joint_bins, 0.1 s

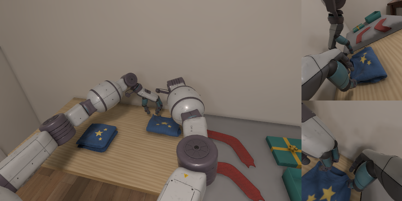R joints 131 12 -96 42 84 -62 27, 1062 -52 81, -11 -2 -99, 99 11 -11, 28, tips 21 34 153, 30 82 155, 6 82 155. L joints 119 18 -65 41 99 -71 -50, 1019 78 78, 3 -7 -100, -39 92 -8, 31, tips 21 -32 153, 30 -84 155, 6 -84 155. Torso joints 271. Camera 226 -301 752, 75 37 -56, 42 -91 -4

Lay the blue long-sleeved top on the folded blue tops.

128 129 129 129 129 129 124 73 128 128 128 128 128 128 128 128 128 128 131 126 135 123 132 143 78 128 129 128 128 128 128 128 127 128 128
